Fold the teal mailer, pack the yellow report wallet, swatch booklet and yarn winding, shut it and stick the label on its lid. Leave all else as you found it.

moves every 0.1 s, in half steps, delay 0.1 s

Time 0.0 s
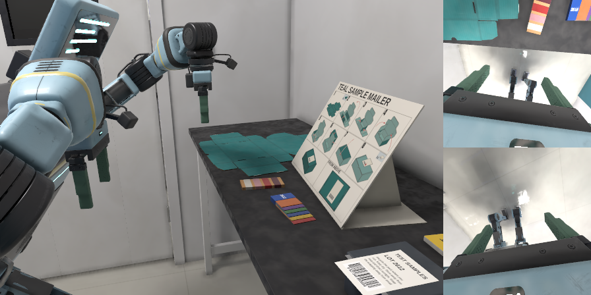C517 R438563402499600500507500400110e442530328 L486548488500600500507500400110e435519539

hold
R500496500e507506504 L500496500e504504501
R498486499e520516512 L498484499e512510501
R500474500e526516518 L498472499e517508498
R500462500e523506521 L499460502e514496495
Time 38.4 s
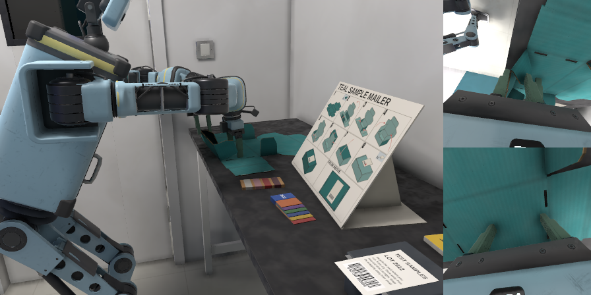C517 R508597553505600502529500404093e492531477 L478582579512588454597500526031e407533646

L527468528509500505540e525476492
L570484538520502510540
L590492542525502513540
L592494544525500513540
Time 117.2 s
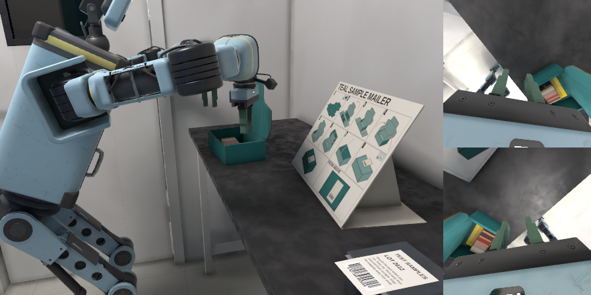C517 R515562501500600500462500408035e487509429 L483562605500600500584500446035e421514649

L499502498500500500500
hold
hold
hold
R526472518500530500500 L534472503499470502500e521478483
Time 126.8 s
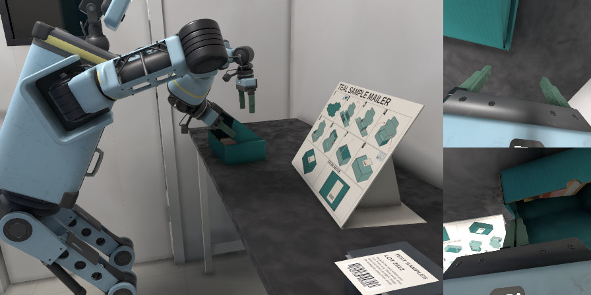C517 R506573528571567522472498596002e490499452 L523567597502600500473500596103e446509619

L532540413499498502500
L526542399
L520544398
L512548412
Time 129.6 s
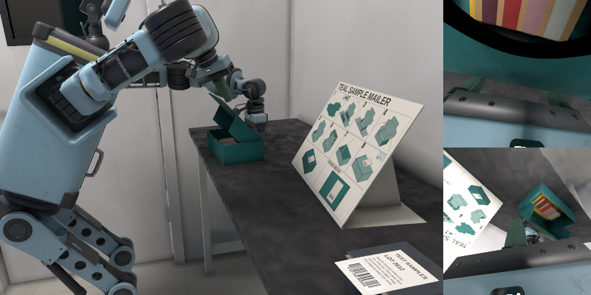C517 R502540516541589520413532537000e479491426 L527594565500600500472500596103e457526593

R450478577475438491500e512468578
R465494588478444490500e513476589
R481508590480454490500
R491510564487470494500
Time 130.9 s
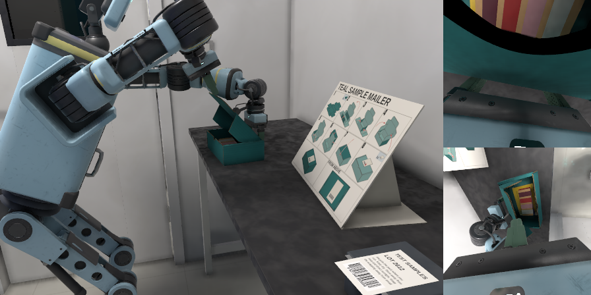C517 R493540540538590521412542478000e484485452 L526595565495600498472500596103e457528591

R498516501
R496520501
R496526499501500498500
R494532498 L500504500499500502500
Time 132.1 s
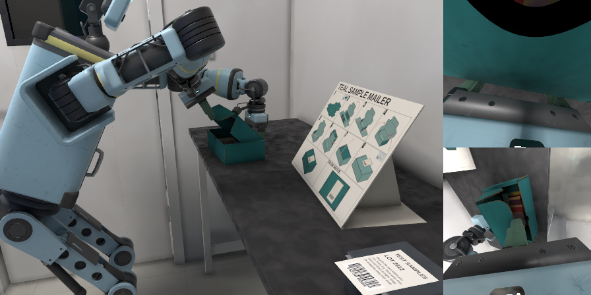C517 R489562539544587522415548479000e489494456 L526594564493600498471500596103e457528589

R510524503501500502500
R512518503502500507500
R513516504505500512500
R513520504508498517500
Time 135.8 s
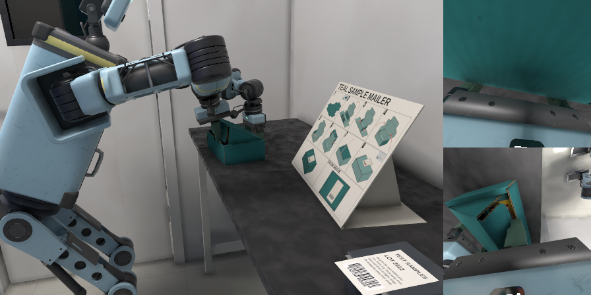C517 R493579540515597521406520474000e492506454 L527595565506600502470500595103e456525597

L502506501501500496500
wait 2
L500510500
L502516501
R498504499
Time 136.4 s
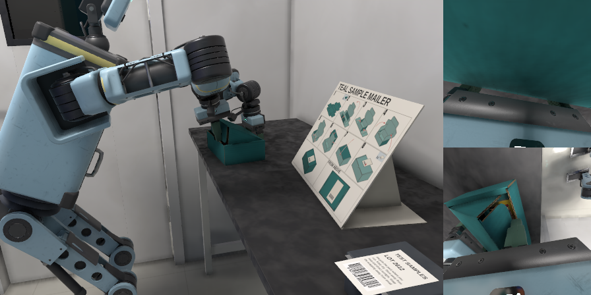C517 R493579540515597521406520474000e492506454 L527596565511599503470500595103e455524599

R494504498
R492504498499500502500
R490504497
R488504497
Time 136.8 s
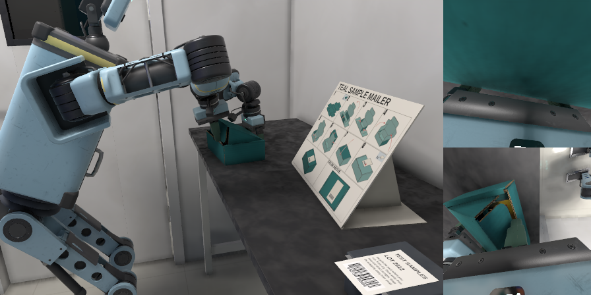C517 R492579539515597521405520474000e492506454 L527596565510599503470500595103e455525599

R488502497
hold
hold
hold
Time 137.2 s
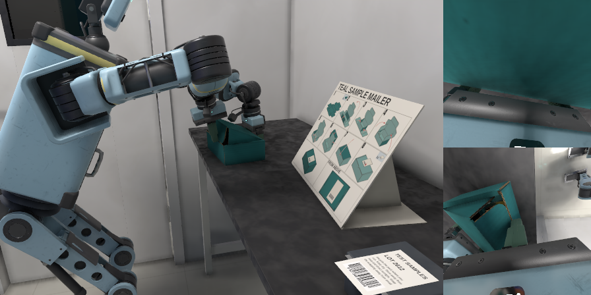C517 R490580539514597520405520474000e492506454 L527596565510599503470500595103e455525599

hold
R494498498 L502514501
R488498497
R490498497
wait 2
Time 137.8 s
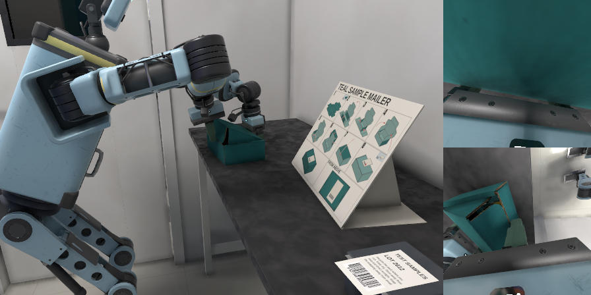C517 R488579538514597520405520474000e492506453 L527596565510599503470501595103e455525599

hold
R506468500508500494500
R510434501517500490500
R515420504518502488500
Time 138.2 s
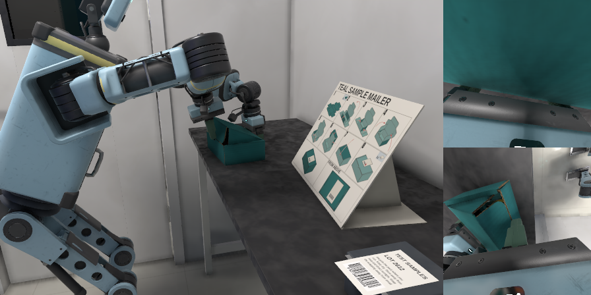C517 R489574538517595525406524475000e492505452 L527596565510599503470501595103e455525599

R525428507512504487500e486464482
R542452514508502488500e491474495
R553480517505502491500
R544510514502502494500
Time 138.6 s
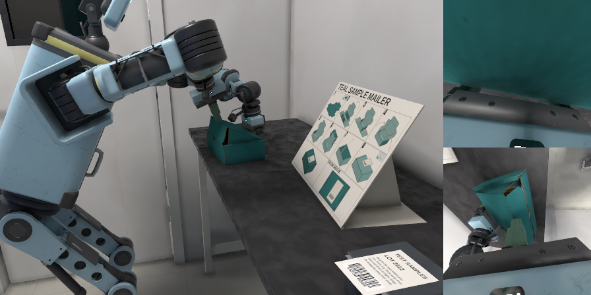C517 R496561540526591532408534479000e489499447 L527596565510599503470501595103e455525598

R523532508 L502514501
R504542501500500500500
R493544496498498506500 L502512501
R489544495498498508500 L502500501e500488500
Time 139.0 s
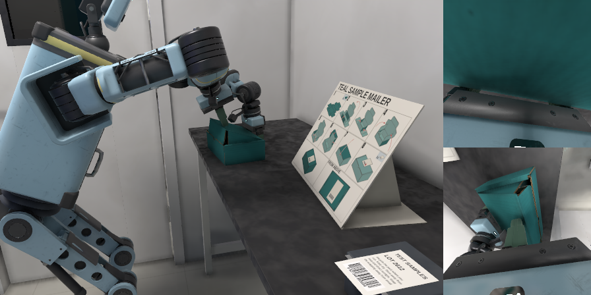C517 R499567542527591532409535480000e491502448 L527597565510599503470500595103e455525598

R491544495497498510500 L501486504e500486506
R493538496497498510500 L500470529495500509500e497488510
R495534496498498508500 L499462556493500519500
R496530499496498505500 L496460567492500514500
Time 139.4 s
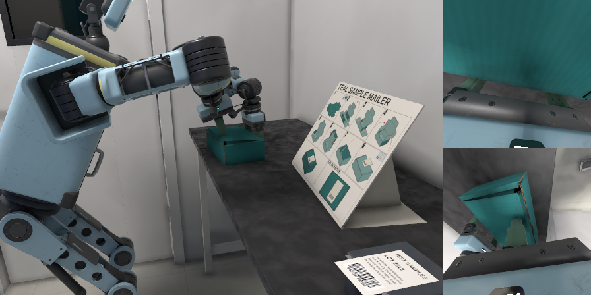C517 R497576541521593531407528478000e492507449 L527593569506600502470500595103e455523599

R498526499496498505500 L490462568494500507500
R500518500 L487464571495500503500
R500512500 L485466570494500500500
L485468570494500498500
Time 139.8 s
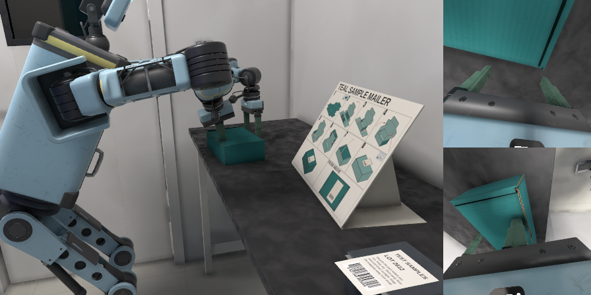C517 R497580541518594530406526476000e493509449 L525585584501600497470503595103e453520608

L486468573494500498500
L485468570494500498500
L486470567494500498500
L491480541
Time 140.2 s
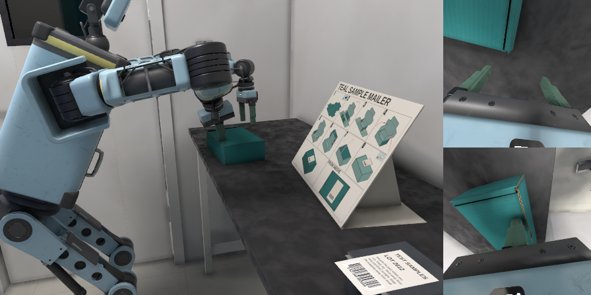C517 R497580541518594530406526476000e493510449 L522577599503600493470508595103e447516621

L496496513
hold
hold
R501472473499512510530 L481466507494500498500
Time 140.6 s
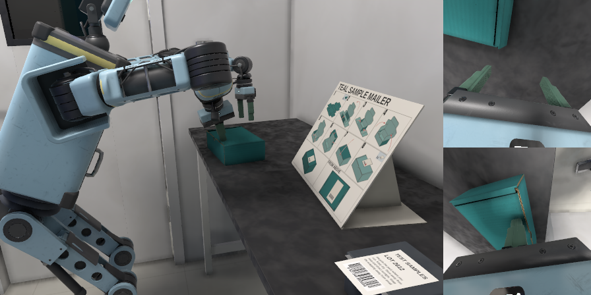C517 R497580541518594530406526476000e493510449 L521576603503600492470509595103e444515624

R503440443499526520500e483468441 L460434518490498497460
R517444416510536525500e473484401 L445432543496496499460
R529472396519542528500e463514371 L439456564503496503460
R538490386525546530500 L443470578507496504461
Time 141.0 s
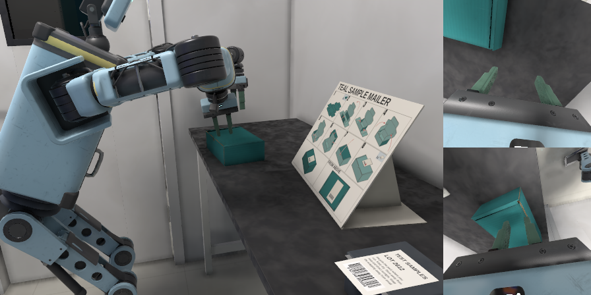C517 R500571527510594531401512497030e490506437 L512565610504599489468512594072e437510633

R540494386526548528500 L442480583509494505500
R539492388526546528500 L439478587510494503500
R537492388526546528500 L438476589510494503500e441484542
R540492386524546527500 L439476587509494505500e442484536
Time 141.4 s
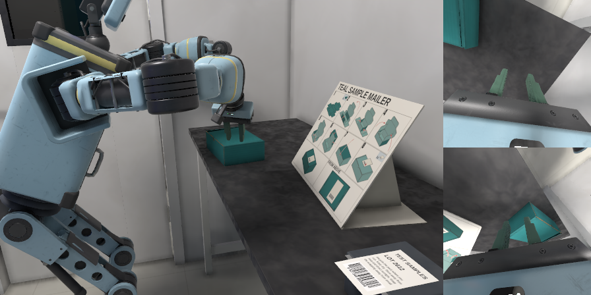C517 R508569502504588547406488531030e477515409 L499560627502600495464505593040e424506645

R542494387524546527500 L445480578507496504500e450490530
R543492389526546528500 L466488549505498504500
R541492389526546528500 L487498517
R544492386524546527500
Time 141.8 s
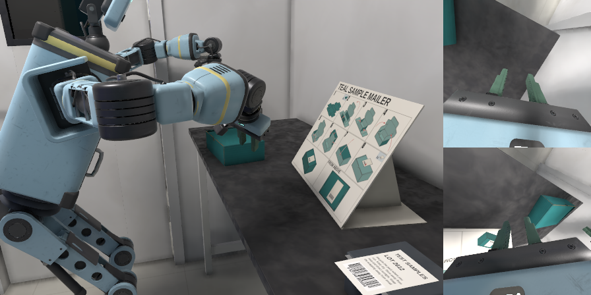C517 R517567478506579561427462557030e460521392 L489556641500600500462500592040e413504651

R544492386524546527500 L502500499
R544492388526546528500
R544492386526546528500
R544492386524546527500
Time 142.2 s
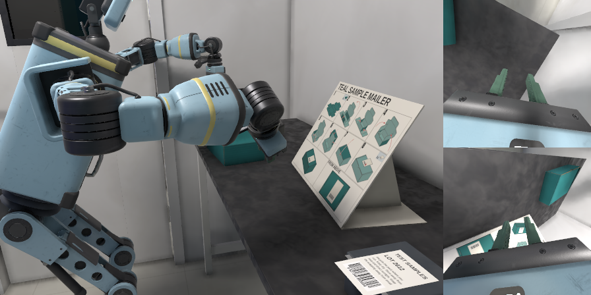C517 R528565450515567573464435567030e447525384 L490556641500600500462500593040e413504651

R544492386524546527500
R544492386526546528500
R547492384526546528500
R547494382524546527500
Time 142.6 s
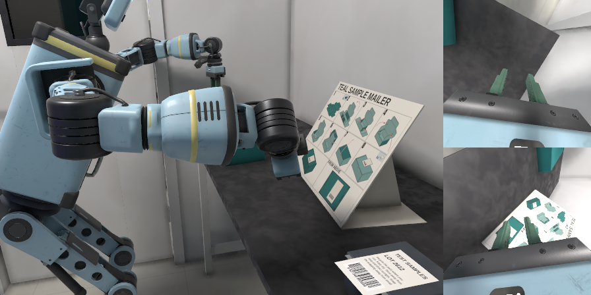C517 R536563428526558577498421561030e445525383 L490556641500600500462500592040e413504651

R544494394522544525500
R527496433515528514500
hold
R502500501
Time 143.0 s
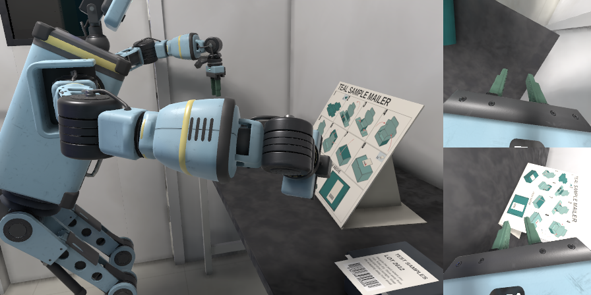C517 R543562409538552576524415547030e448526385 L490556641500600500462500592040e413504651

hold
hold
hold
B500497499
B499493498
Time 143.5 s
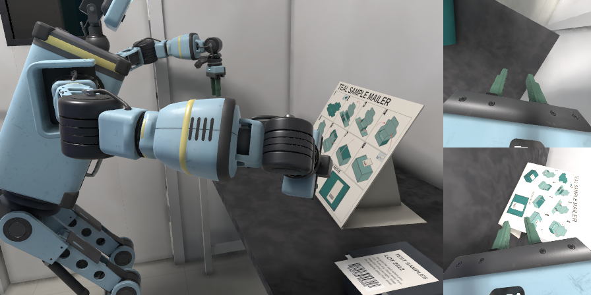C517 R544562409538553576523415547030e448526385 L490556641500600500462500593040e413504651

B497487497
B496482497
B495478496
B494474494
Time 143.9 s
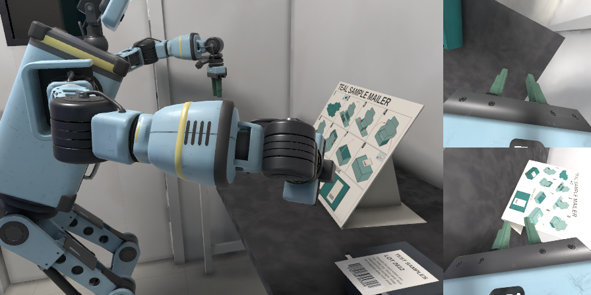C517 R543562402538553576524415547030e447526379 L491556633500600500463500593040e415504646

B494470493
B493467493
B493466493
B492464492
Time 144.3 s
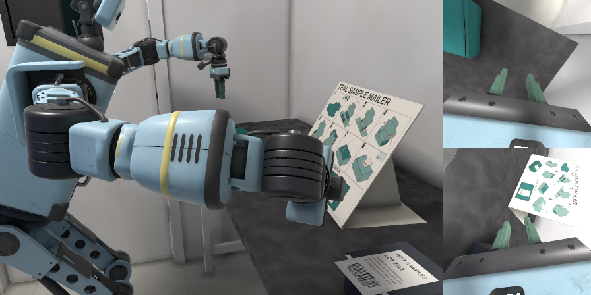C517 R542562385540553575525415547030e446526365 L495556618500600500465500594040e419504632

B492463492
B492464492
B492465492
B493466493
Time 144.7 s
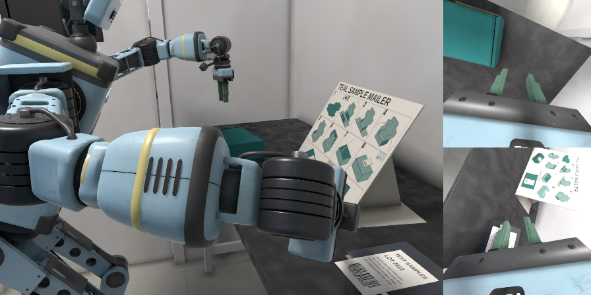C517 R540562364542553574526415546030e444526347 L499556598500600500467500594040e423504615

B493468493
B494471494
B495475494
B496479495
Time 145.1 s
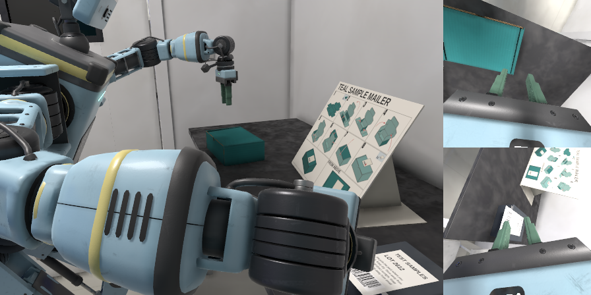C517 R538562347543553573527415546030e441526332 L501556582500600500469499595040e426504600

B496483496
B497488498
B499494499
hold
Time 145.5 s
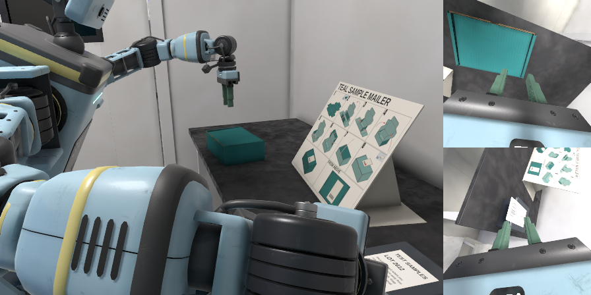C517 R537562339544553573527415545030e440526323 L503556574500600501470499595040e428504591

hold
hold
hold
hold
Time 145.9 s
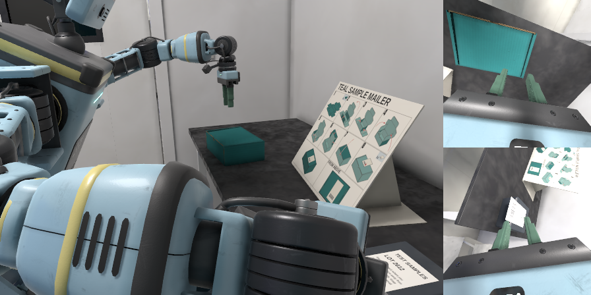C517 R537562340544553573527415545030e440526323 L503556575500600500470500595040e428504591

hold
hold
R505524505517498490500
R508548510533498480500
R510560509539500478500
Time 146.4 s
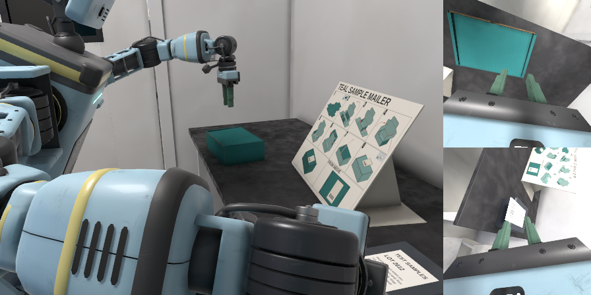C517 R537564340545548576524412541030e441526323 L503556574500600500470500595040e428504591

R510556507537500477500
R513544512530502481500
R516530519520502487500
R515516527510500492500
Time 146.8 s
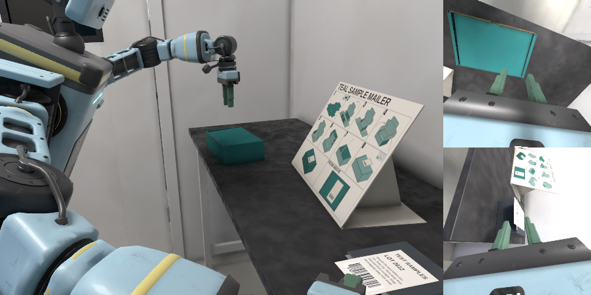C517 R540575342550520584510402517030e448535327 L503556574500600500470500595040e428504591

R516508531
R520504533
R519502530499500502470
R512502518
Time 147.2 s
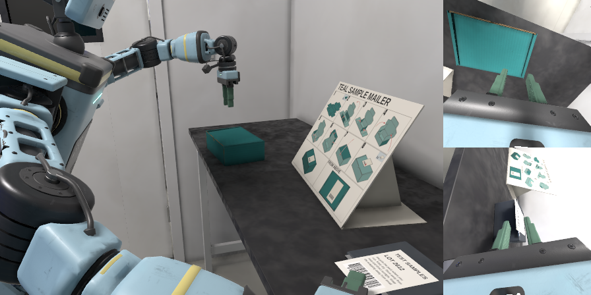C517 R543578348551514585506401512030e452537330 L503556574500600500470500595040e428504591

hold
hold
hold
R500502500500500500500
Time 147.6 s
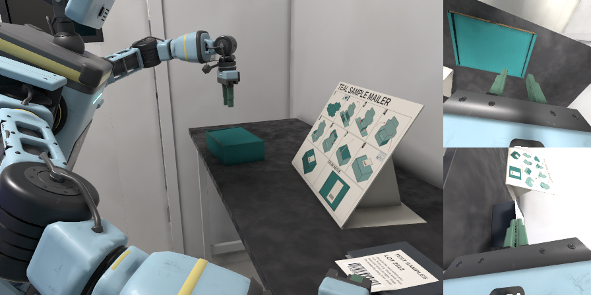C517 R545578351551514585507401512000e453537330 L503556574500600500470500595040e428504591

hold
hold
R492480498502500499500
R482456497507500496500
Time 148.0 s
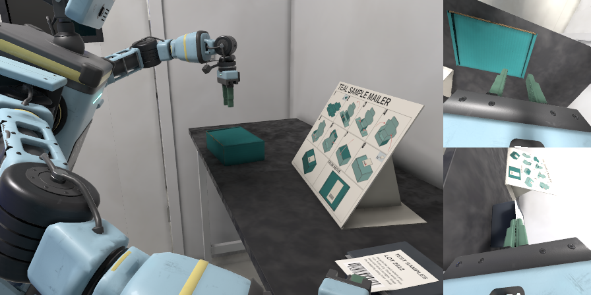C517 R545578351551513585507401512000e453538330 L503556574500600500470500595040e428504591

R463436498510500494500
R450430509510500494500
R455450542
R468478578501498498500
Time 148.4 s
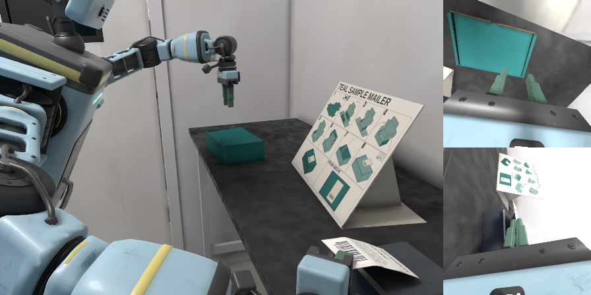C517 R538566351551506586503400505000e442532324 L503556574500600500470500595040e428504591

R476494603
R476498608500498500500
R476500610
R478500608
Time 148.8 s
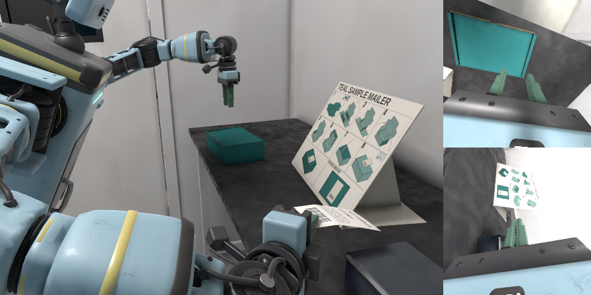C517 R532563371550506586503400505000e434528321 L503556574500600500470500595040e428504591

R478500610500498500500
R478500610
R478500610500498500500
R478500608
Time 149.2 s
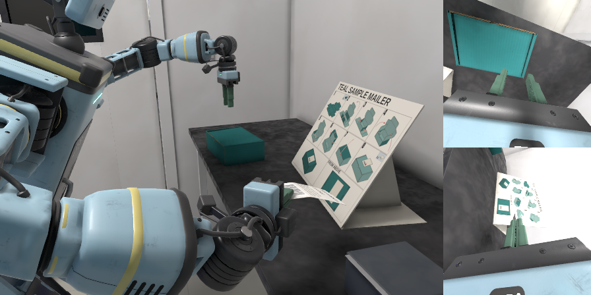C517 R527563395550506587503400505000e435528321 L503556574500600500470500595040e428504591

R478500608502498501500
R478500610e545514519
R478500610501498498500
R479498604
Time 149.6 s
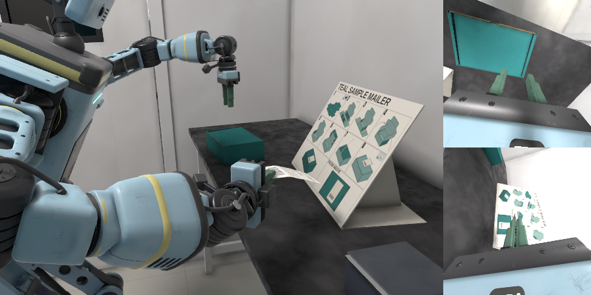C517 R522563419549505587503400504000e442531324 L503556574500600500470500595040e428504591

R481504582
R488500559
R491500547500500500500
R492500543
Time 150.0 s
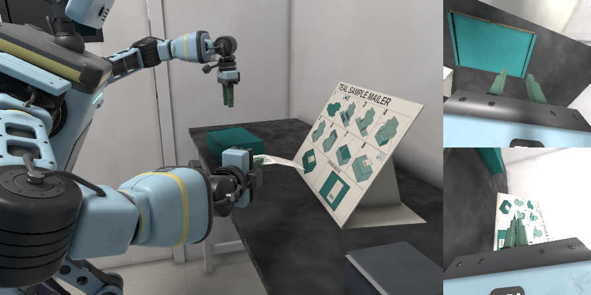C517 R518563439548505588502400505000e451540330 L503556574500600500470500595040e428504591

R492500543e517534519
R491500541e522518519
R491498539
R494500538500500500500
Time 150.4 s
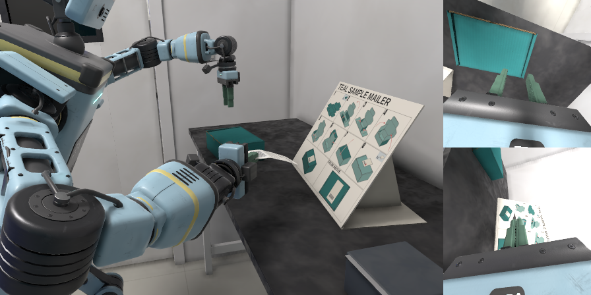C517 R517563447547505588502400504000e454545333 L503556574500600500470500595040e428504591

R494500538
R494502538
R488500557
R482500586500498500500e572480562
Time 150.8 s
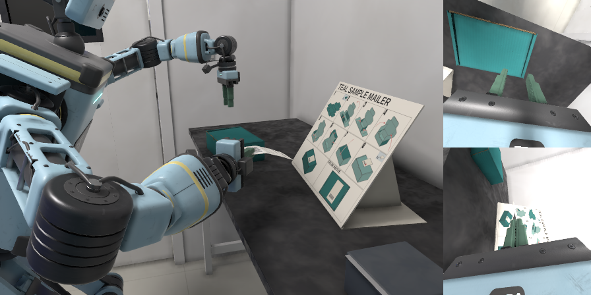C517 R515563455547505588502400504000e461543337 L503556574500600500470500595040e428504591

R479500606e587468584
R480502611e588460601
R478500608e581454612
R478500608498498501500e569458619
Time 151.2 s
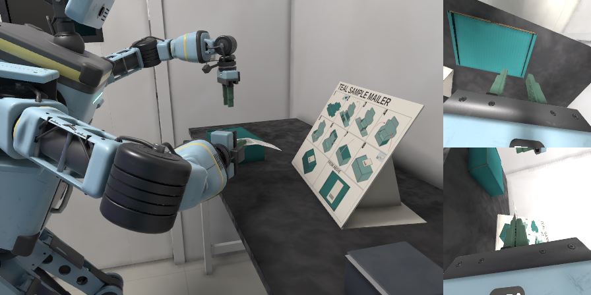C517 R510564480546505589502400504000e482535361 L503556574500600500470500595040e428504591

R478500610e557460626
R476500610e542476626
R476500610500498500500e528486622
R478500610e518484621
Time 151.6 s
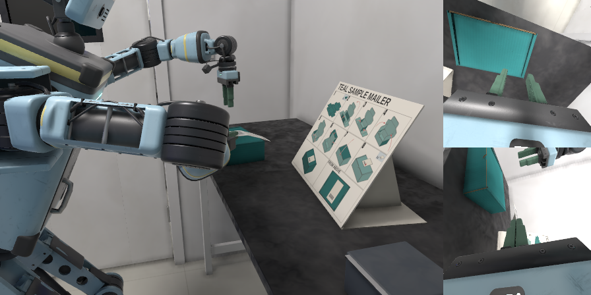C517 R506564500545506589502400505000e490530381 L503556574500600500470500595040e428504591

R478498610e509486619
R476500608e500496614
R477500604500498500500e492504604
R479500598
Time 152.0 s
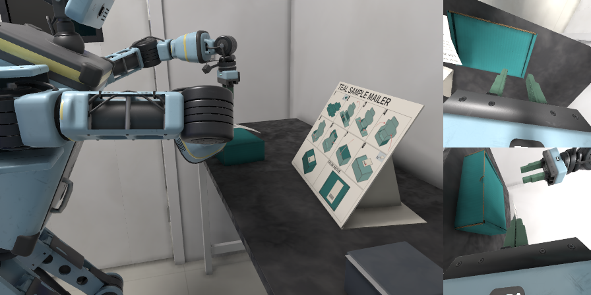C517 R501564527544505589502400505000e492528412 L503556574500600500470500595040e428504591

R486498573
R491500541
R498500514
R499500502
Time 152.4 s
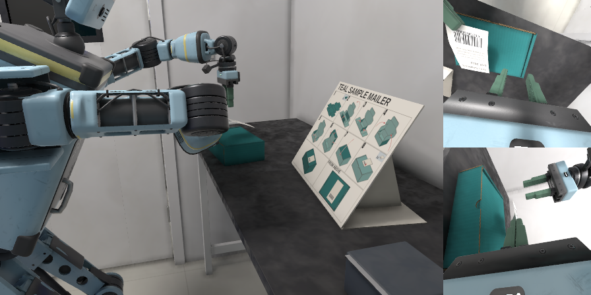C517 R498564540544505590502400505000e490529422 L503556574500600500470500595040e428504591

R500500500
hold
hold
R498518499 L517518492
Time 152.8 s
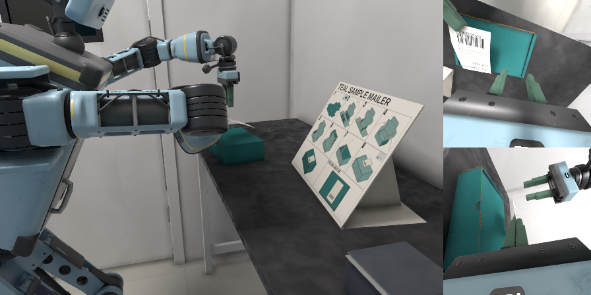C517 R498564541544505590502400505000e490529422 L503556574500600500470500595040e428504591

R496546501 L541546480500498500500
R496560501500498500500 L543550479
R498552499
R498534499 L504502499
